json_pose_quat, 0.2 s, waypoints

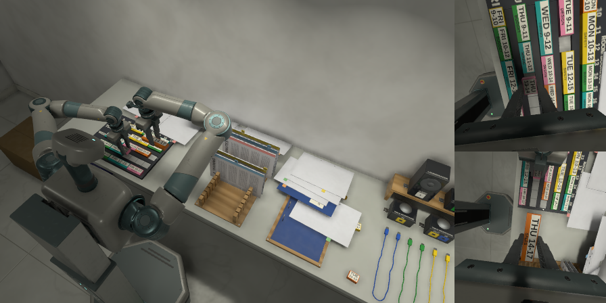R 455 58 285, 0 -1 -100, 100 0 0, 35. L 452 298 74, 0 0 -100, 100 1 0, 35. Base. Camera -235 -694 1387, 56 29 -77, 48 -88 2
{"right": {"position": [0.455, 0.058, 0.285], "rotation": [0.003, 0.708, 0.707, -0.004], "gripper": 0.035}, "left": {"position": [0.452, 0.298, 0.074], "rotation": [0.001, -0.705, -0.709, 0.002], "gripper": 0.035}, "base": [0.000, 0.000, 0.000]}

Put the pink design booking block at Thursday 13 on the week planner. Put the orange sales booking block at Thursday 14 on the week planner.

{"right": {"gripper": 0.025}, "left": {"position": [0.451, 0.298, 0.055], "rotation": [-0.001, -0.705, -0.709, 0.000], "gripper": 0.025}}
